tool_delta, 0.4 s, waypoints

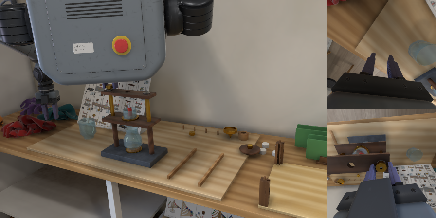R -238 302 1216, 0 100 0, -93 0 38, 37. L -561 468 1351, 0 100 -1, 100 0 1, 35. Base. Camera 611, -2 33 95, 100 7 0

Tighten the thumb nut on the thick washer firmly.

R503506500500500396500 L500500500 B500500500
